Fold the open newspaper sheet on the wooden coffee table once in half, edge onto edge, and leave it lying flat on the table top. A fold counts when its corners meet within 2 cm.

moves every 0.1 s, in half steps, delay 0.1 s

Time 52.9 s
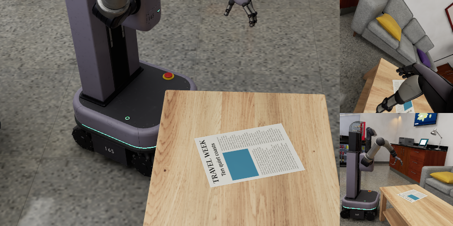C542 R542754643500600500585500448081t513490603i518589604m503590605r489590602e462686614

hold
Rm500499500
Ri498500500m500484499r500491501
Ri496500500m500463488r500464495
Ri496500500m501453468r502446473
Ri497500500m502465463r502457456
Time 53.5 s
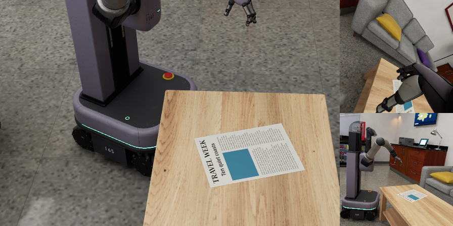C542 R542754643500600500585500448069t513490603i514589604m504552592r489553596e462686614

Rr502481461
Rr501497479
Rm500499494
Rt500501500m500500496r500500497
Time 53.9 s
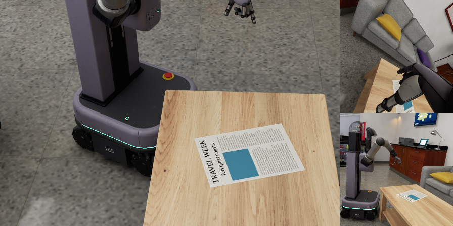C542 R542754643500600500585500448061t513489603i513589604m505536566r492533557e462686614

R499500488t500509501i500492501m500500497
R496500466500502500500t500508502i500492502m500500498
R494502434500504500500t500525503i500475503m500500497r500500498
R492504405500506500500t500506501i500494501m500500499r501500500
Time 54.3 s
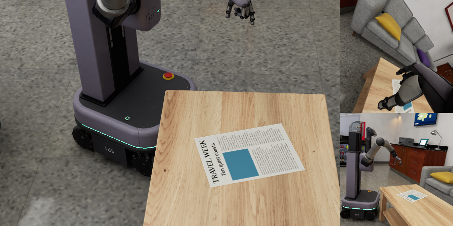C542 R541755638500600500585500447044t513501606i513577606m505537562r492534555e460687612

R489508383500508500500t501520500i501481500m500500499r500500499
R488512373500510500500t500492498i500508498m500500501r500500501
R488518369500510500500t500504499i500496499r499500500
R488524367498510500500t499495498i499506498r500500501
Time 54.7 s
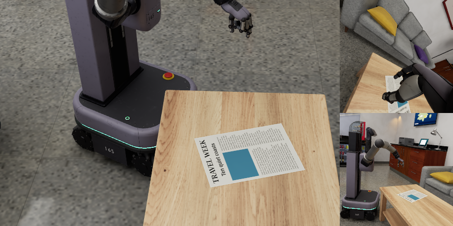C542 R539757616500600501582500443032t513509605i513570606m505537562r491534555e453692602

R488530367498510500500t500493499i500508499m500500501
R488538369498510500500
R488546373498510500500t500493500i500506500
R487554375500512500500
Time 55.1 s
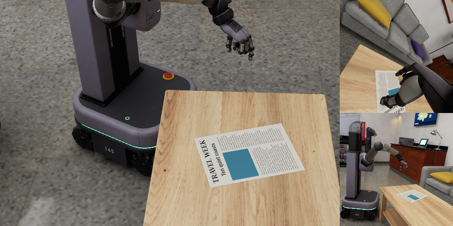C542 R538762597500600500579500439044t513501605i513578605m505536562r492534556e448698594

R487562381500512500500
R489570385500512500500
R488580391498512502500
R490588397498512500500
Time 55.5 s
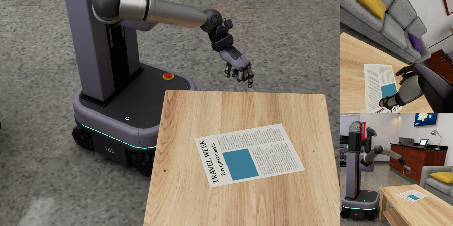C542 R536773577500600501575501434046t513500605i513579605m505536563r492534556e446706588

R489598407498512500500
R491604415498512500500
R492612425498512500500
R494616434498512500500
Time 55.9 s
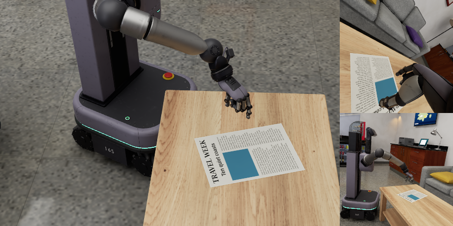C542 R535790562500600500570500429045t513500605i513579605m505536563r492534556e450714584

R493616444500512500500
R495612454500510500500
R496596468500508500500
R497574478
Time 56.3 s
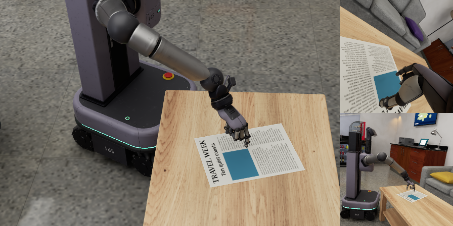C542 R534809554499600501566501425045t513500605i513579605m505536563r492534556e457722582

R499548488498504500500
hold
hold
hold
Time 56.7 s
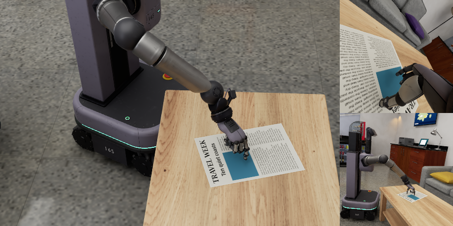C542 R534815552499600500564500424045t513500605i513579605m505536563r492534556e459726582

hold
hold
hold
hold
R500496502
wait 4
R498502504500500498500
R498508504498500496500
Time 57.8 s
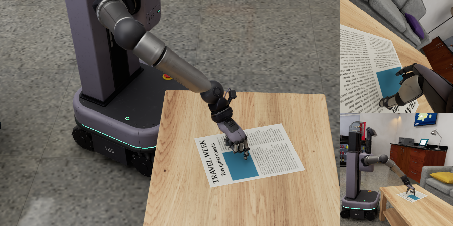C542 R534815552500600500564500424045t513500605i513579605m505536563r492534556e459726582

R496512506
R498512504496500496500
R498512504
R498514502
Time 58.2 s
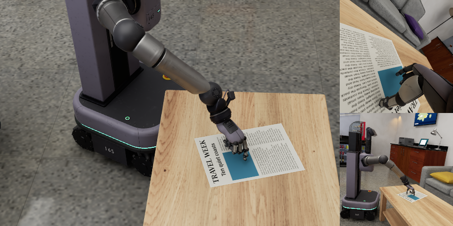C542 R533817553502600499564498424045t513500605i513579605m505536563r492534556e458727581

R498514502
R500514502
R500516502
R500498500
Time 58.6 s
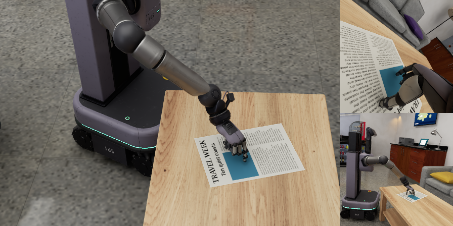C542 R533818553502600498564497424046t512499604i513579605m505536563r492534556e459728581

R498498500t501501500
R498498500
Rt501501500
hold
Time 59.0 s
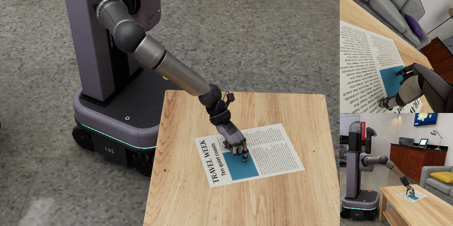C542 R533818553502600499565498424045t512500604i513579605m505536563r492534556e459728581

Rt501501500
R498500502
R494504502
R482506501500502500500
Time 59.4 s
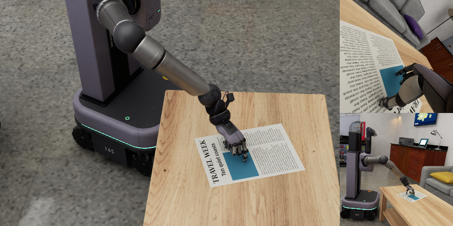C542 R533818553502600498564497424045t513500604i513579605m505536563r492534556e458728581

R466506500500504500500
R446504499500506500500t499500500
R424506499498508500500
R410506499498510500500t498499500
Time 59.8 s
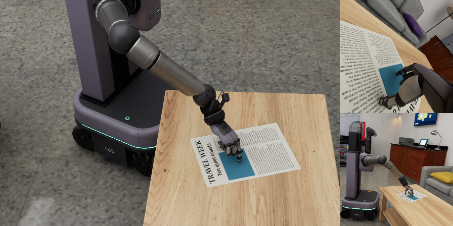C542 R524818553502600498562497421044t515501604i513579605m505536563r492534556e452727579

R402506500498512500500t497499500
R400508500500512500500
R398508500500512500500
R398508500500512502500t497499500
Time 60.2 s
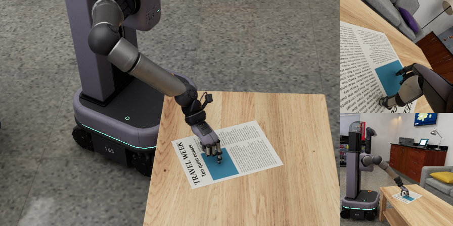C542 R510818552502600498557497418045t514500604i513579605m505536563r492534556e437728578

R396506500500512502500t496499500
R400506500498510502500
R406506502498510500500
R422508505500508500500t497500499
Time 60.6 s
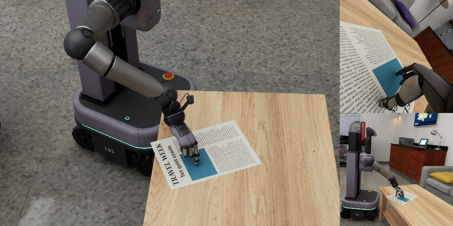C542 R494818552502600498551497414046t512499604i513579605m505536563r492534556e418733580

R442508507500506500500t498501499
R460508506
hold
Rt499501500
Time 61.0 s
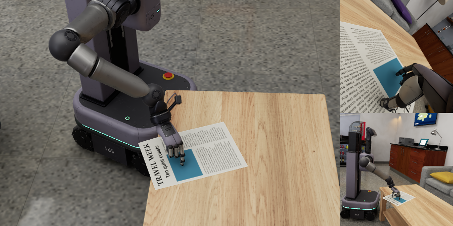C542 R486818552502600498549497413045t512501603i513579605m505536563r492534556e412733582

hold
Rt500501501
hold
Rt500501501
R496506500498502500500t501501500
R496506500498504500500
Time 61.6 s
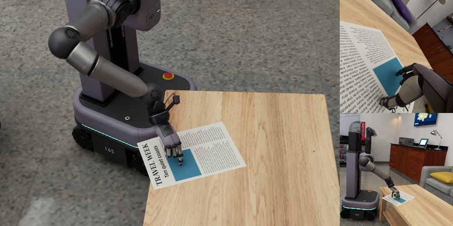C542 R486818552502600498549498413043t513502604i513579605m505536563r492534556e412732582

R494504500498510500500
R492504500500516500500t501500500
R490504499500522500500
R488506499498528500500
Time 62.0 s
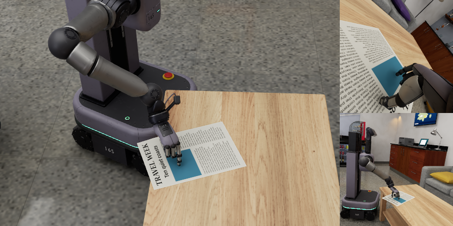C542 R485818552501600498542498409043t515502604i513579605m505536563r492534556e412733582

R488506501498530500500t501500501
R488506501498530500500
R488506501500526500500
R490506501500520500500t501498500
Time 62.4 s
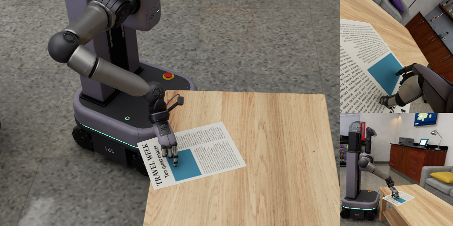C542 R483818552501600498527497404042t515503605i513579605m505536563r492534556e411737582

hold
Rt501497500
hold
Rt500496500
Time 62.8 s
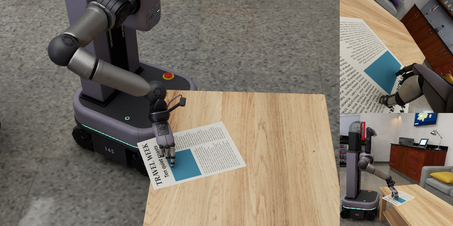C542 R483818551501600498522498402043t515502605i513579605m505536563r492534556e410738582

Rt500496499
hold
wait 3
R498504502504500502500
R498506500506502502500t500499500
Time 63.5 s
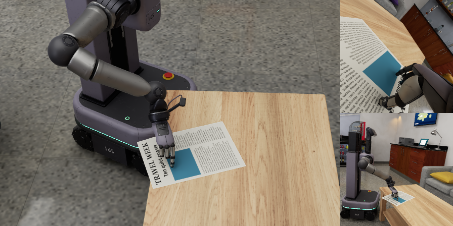C542 R482818552501600498522498402045t515500604i513579605m505536563r492534556e410738582

R496506500504506502500
R492504498502512500500
R486504495500520500500t498501501
R482504493500524500500
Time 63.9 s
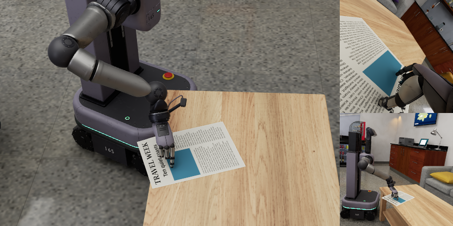C542 R482818551501600500518500402046t515499604i513579605m505536563r492534556e410740582

R482506495500524500500t497501501
R484506495500520500500
R486506497500514502500t496502500
Rt497501500i500499500
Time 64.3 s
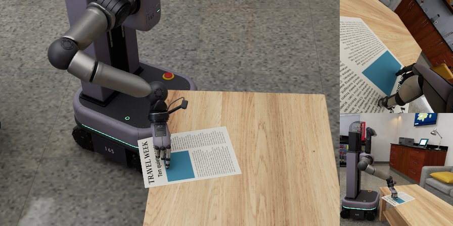C542 R480818550501600500506500400046t515499605i513578606m505536563r492534556e409742582

R492506500500504502500t498507501i500493501m500500499r500500499
Rt499513501i500487501m500500497r500500497
R496506500t500514501i501486501
Rt500513500i500487500m500500497
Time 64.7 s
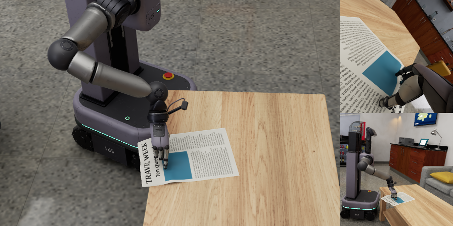C542 R479818550501600500503500400040t513502605i513573606m505537561r492534554e409742582

Ri501492499m500500497r500500498
Rt500506499i500496499r500500498
Rt500508499i500495499m500500497r500500498
Rt500506499i500497499r500500498
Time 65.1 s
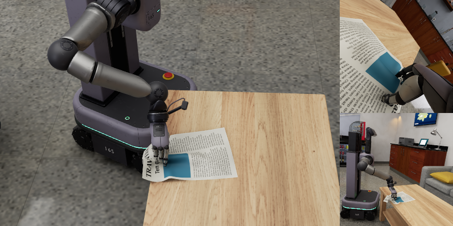C542 R479818550501600500503500400031t512508605i513566606m505537557r492534551e409742582

Rt500506500i500496500r500501498
Ri500497500r500501499
Ri500498500m500500501r500501501
Rm500500502r500500502
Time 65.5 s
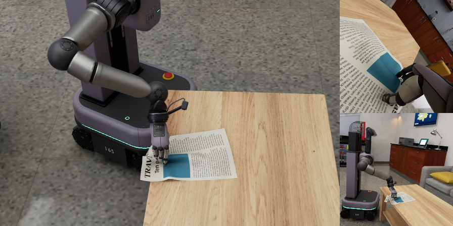C542 R479818550501600500503500400029t512509605i513565605m505537556r492535550e409742582

R500496504500500500500t501513498i501489498m500500503r500500502
R493486510t502529494i503475493m500500501
R487476513496496498500t505542484i506462483m500500499r500500499
R481470511492486492500t505538482i506466482m500500497r500500498e517382513
R482472505489476485500t504522490i503482492e527374520
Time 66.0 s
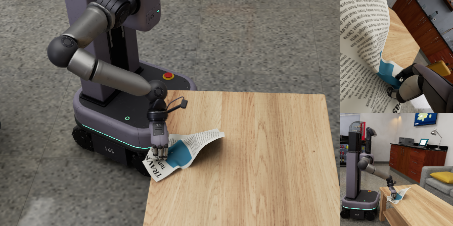C542 R478816551502600499505499400000t512532601i515543599m505537557r492535551e411732582

R480478501485468481500t503514495i501490497m500500498r500500498e529380526
R480482499485464479500t502507498i500496500m500500498r500501498e528402528
R478486495485462479500t502503500i500500501e523426525
R479490491485462479500t502501501i500502502m500501498r500501498e515450519
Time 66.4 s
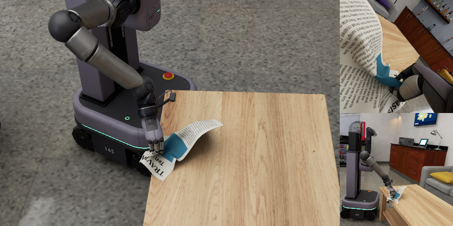C542 R475812551515598491524487404000t511531602i514543602m505537554r492535548e415715587

R477492487483460479500t502500501i500503502e509470513
R477496487483460479500t501499501i499503502m500501500r499500500e502486506
R475498486483460479500t500498501m500500502r500499502e496498502
R475500486483460477500t500498501i499501501m500499503r500499503e488508499
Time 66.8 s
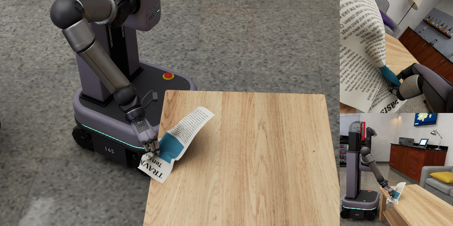C542 R472811548527595487540476411000t513530603i514547604m505538553r491536547e416711588

R475500488483460477500m500499504r500499503e486518495
R474500492483460477500m500500504r500499503e486524493
R474500496483460477500e493526490
R472500498483458477500m500500503r500500502e501528486
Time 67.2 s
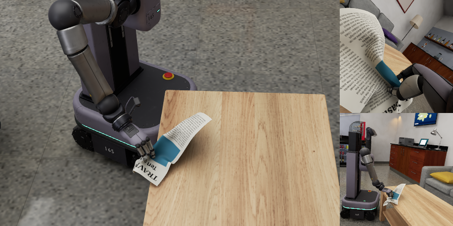C542 R468811546542589485554462425002t512528604i513548605m505537557r491534551e414714587

R472500502485458479500r500500502e507532482
R470500504485458479500i500501500e509536481
R470502506483460479500m500500501e509542479
R469504508483460477500r500500501e507550478
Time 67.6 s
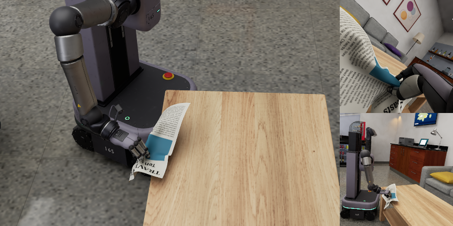C542 R464811546556582489564449443002t513528604i513548605m505537560r491534553e415719584

R469506508483460477500m500500501e501556480
R469508508483460477500e493562484
R470510506483460477500
R470514506483460477500
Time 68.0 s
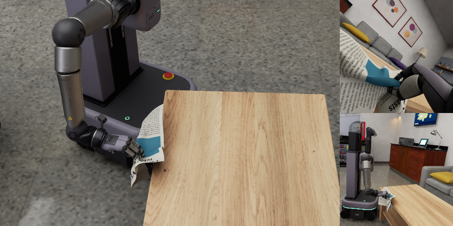C542 R459812547568573495567436463002t513528604i513549605m505537561r491534554e415729582

R470518504483460477500
R474526504485464479500
R484540503489472485500
R502550504491482489500
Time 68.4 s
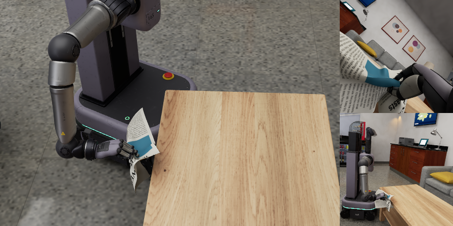C542 R455816548577563506563424486002t513528604i513549605m505537561r491534554e407743583

R530544506
R550530509
R556512509
R545500511
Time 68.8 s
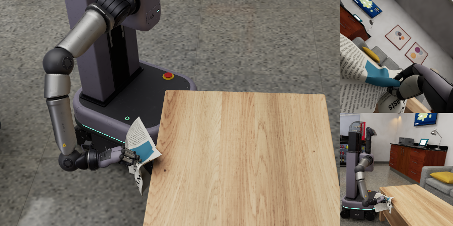C542 R460822549579561508562422490002t513528604i513549605m505537561r491534554e403753586

R528496508
hold
hold
hold
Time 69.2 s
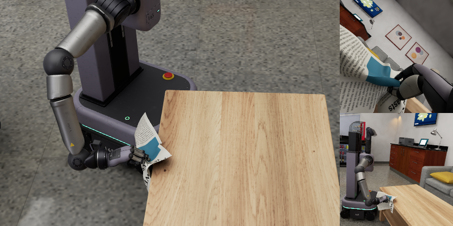C542 R464822550578562508562422490002t513528604i513549605m505537561r491534554e404753585

hold
hold
R500492500500502506500
R498484500499504512500
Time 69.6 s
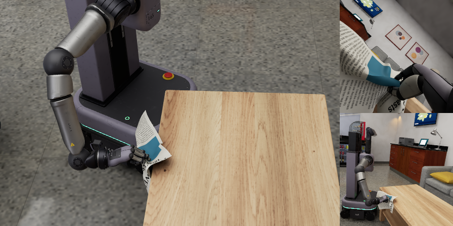C542 R464822550578562508562422490002t513528604i513549605m505537561r491534554e404752585

R496472500501506522500
R494464500500508530500
R494454498500510536500
R494448498498512540500
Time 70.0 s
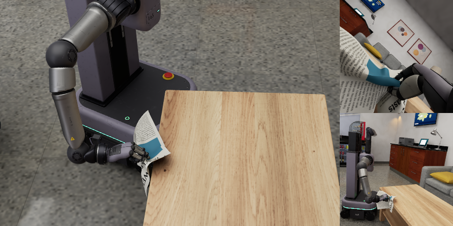C542 R463818550570571505571430488002t513528604i513549605m505537561r491534554e412736581

R496444498498512542500
R500442498497512544500
R504444498499512544500e564392528
R506444500500514542500
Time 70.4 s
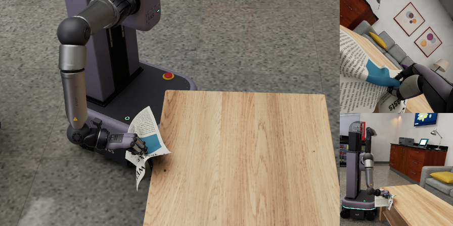C542 R462809549552585500584449483002t513528604i513549605m505537561r491534554e424716583

R508446500500514542500
R512448503500514542500
R516452503500514540500
R516456503500518538500
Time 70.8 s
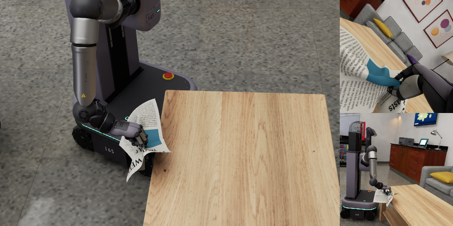C542 R463801549530595497592470476002t513528604i513549605m505537561r491534554e435701590

R516462503502524528500
R516468501503534516500e554460543
R516474501504540508500e554470537
R516478501504542506500
